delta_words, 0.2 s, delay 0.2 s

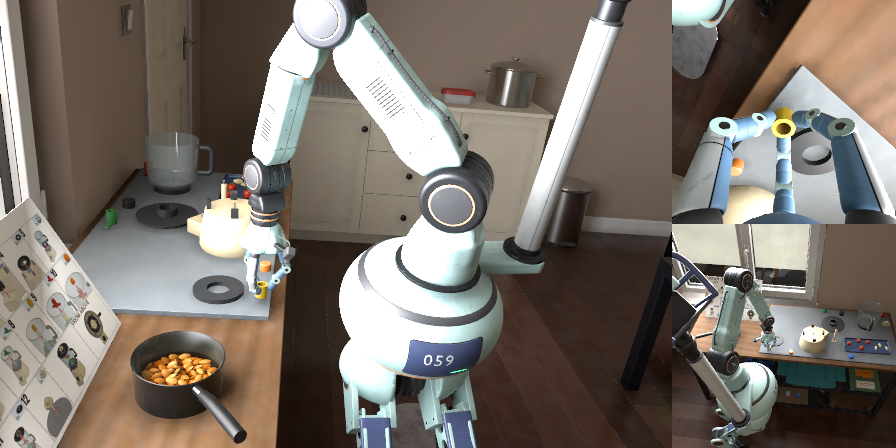R -106 643 1147, -1 100 1, -98 -1 -18, 21, tips 0 -19 146, 16 9 145, -16 9 146. Base. Camera 694, 3 39 92, 100 -9 0

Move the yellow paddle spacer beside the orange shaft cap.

R left 1 up 7 away 59 ccw 6 close 15t500509496i490493495m511493494 B500500500
